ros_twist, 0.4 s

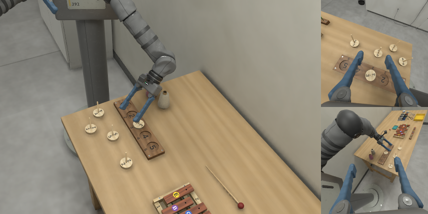R 344 -62 462, 39 73 -56, 86 -51 -6, 124. L 658 176 136, 41 -58 -70, -82 -57 0, 72. Camera 1567 123 1165, -67 13 -74, 12 99 6

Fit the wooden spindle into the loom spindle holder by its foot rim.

right_twist: {linear: {x: 0.000, y: 0.000, z: 0.000}, angular: {x: 0.00, y: 0.00, z: 0.00}}
right_gripper: {position: 0.124}
left_twist: {linear: {x: 0.000, y: 0.000, z: 0.002}, angular: {x: 0.00, y: 0.00, z: 0.00}}
left_gripper: {position: 0.072}
